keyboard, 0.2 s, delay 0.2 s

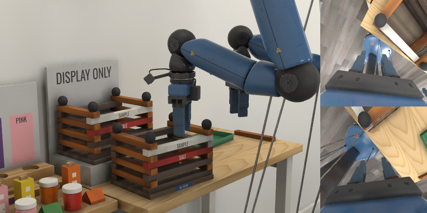R 239 318 1521, 0 100 0, -31 0 95, 46. L 57 318 1307, 0 100 0, 32 0 95, 46. Base. Camera 1323, 0 19 98, 100 1 0

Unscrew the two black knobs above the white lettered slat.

R> a11 r1 s3 L> a11 r2 w4
